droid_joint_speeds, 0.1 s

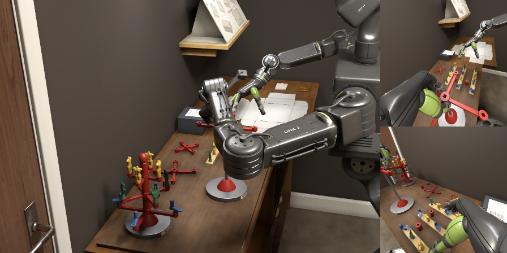R joints 52 86 -68 104 131 -41 -14, 410 -310 163, -19 58 -79, 95 31 0, 96, tips 15 -12 123, 21 106 124, 4 106 125, -13 107 122, -28 104 102. L joints 80 43 -73 112 94 -58 30, 416 21 259, -32 -31 -89, -71 71 1, 11, tips 15 -29 124, 15 -64 125, 7 -45 63, -11 -43 56, -22 -42 51. Torso joints 448. Base. Camera 82 1457 926, 27 -87 -42, -96 -29 -3

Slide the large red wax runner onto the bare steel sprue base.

[0.00, 0.00, 0.00, 0.00, 0.00, 0.00, 0.00, 0.00, 0.000, 0.000, 0.000, 0.000, 0.000, 0.000, 0.000, 0.000, 0.000, 0.000, 0.000, 0.000, 0.000, 0.000, 0.000, -0.05, 0.01, -0.02, 0.02, -0.04, 0.03, -0.01, 1.00, 0.000, 0.000, 0.000, 0.000, 0.000, 0.000, 0.000, 0.000, 0.000, 0.000, 0.000, 0.000, 0.000, 0.000, 0.000, 0.000, 0.000, 0.000, 0.00]
